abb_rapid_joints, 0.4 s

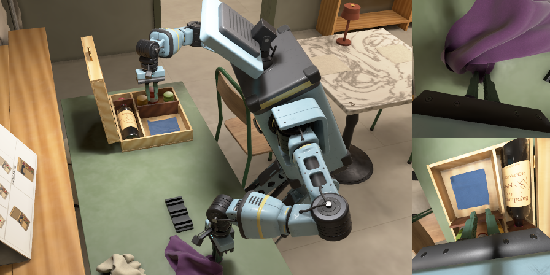R joints 112 58 -77 106 -84 94 131, 487 -283 145, -3 14 -99, 99 15 -1, 20. L joints 103 94 -95 127 78 -73 50, 333 445 14, 1 1 -100, 26 -97 0, 12. Torso joints 390. Base. Camera 546 1307 1192, -14 -77 -62, -99 16 3
T_ROB_R: MoveAbsJ [111.8,57.7,-76.5,106.4,-84.3,94.1,130.6], vmax, fine, tool0;
T_ROB_R: g_MoveTo 19.8;
T_ROB_L: MoveAbsJ [102.6,93.7,-94.7,126.7,77.8,-73.1,49.8], vmax, fine, tool0;
T_ROB_L: g_MoveTo 12.1;
Set_torso [389.5];
Set_base [0.0,0.0,0.0];

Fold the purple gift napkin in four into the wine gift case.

T_ROB_L: MoveAbsJ [102.3,93.9,-94.9,126.9,77.9,-73.0,49.9], vmax, fine, tool0;
T_ROB_L: g_MoveTo 3.2;
